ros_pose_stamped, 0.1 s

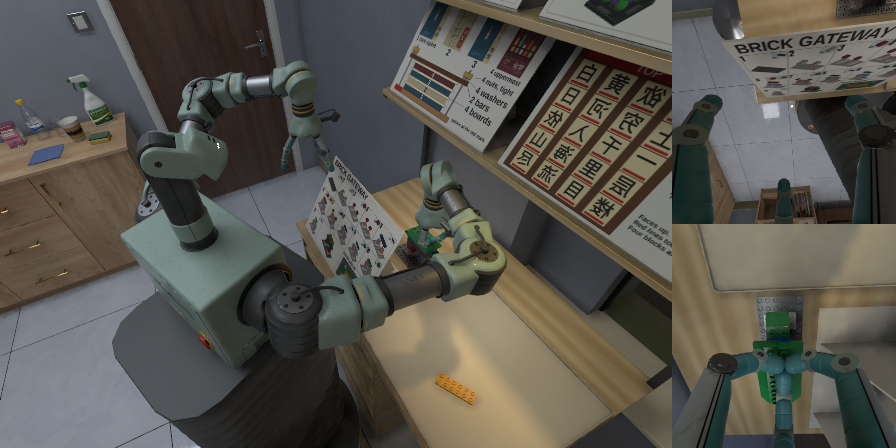R 564 -196 139, 0 0 -100, -56 83 0, 2, tips 0 -8 133, 8 5 133, -8 4 133. L 483 181 336, 0 0 -100, 0 -100 0, 142, tips 0 82 147, 71 -41 147, -71 -41 147. Base. Camera -127 -508 944, 51 51 -70, 65 -76 -8
right_pose: {position: {x: 0.5644, y: -0.1959, z: 0.1394}, orientation: {x: -0.290, y: 0.957, z: -0.001, w: 0.000}}
right_gripper: {position: 0.0021}
right_thumb: {thumb_x: 0.0000, thumb_y: -0.0084, thumb_z: 0.1331}
right_index: {index_x: 0.0080, index_y: 0.0048, index_z: 0.1330}
right_middle: {middle_x: -0.0082, middle_y: 0.0045, middle_z: 0.1329}
left_pose: {position: {x: 0.4829, y: 0.1813, z: 0.3361}, orientation: {x: -1.000, y: 0.000, z: 0.001, w: 0.000}}
left_gripper: {position: 0.1421}
left_thumb: {thumb_x: 0.0000, thumb_y: 0.0820, thumb_z: 0.1466}
left_index: {index_x: 0.0711, index_y: -0.0411, index_z: 0.1465}
left_middle: {middle_x: -0.0711, middle_y: -0.0411, middle_z: 0.1465}
base: {forward: 0.0000, left: 0.0000, turn_left: 0.000}

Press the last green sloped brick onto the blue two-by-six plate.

right_pose: {position: {x: 0.5634, y: -0.1960, z: 0.1339}, orientation: {x: -0.290, y: 0.957, z: 0.001, w: 0.000}}
right_gripper: {position: 0.0000}
right_thumb: {thumb_x: 0.0000, thumb_y: -0.0045, thumb_z: 0.1330}
right_index: {index_x: 0.0030, index_y: 0.0018, index_z: 0.1330}
right_middle: {middle_x: -0.0032, middle_y: 0.0025, middle_z: 0.1329}
left_pose: {position: {x: 0.4830, y: 0.1813, z: 0.3360}, orientation: {x: -1.000, y: 0.000, z: 0.002, w: 0.000}}
base: {forward: 0.0000, left: -0.0001, turn_left: 0.000}
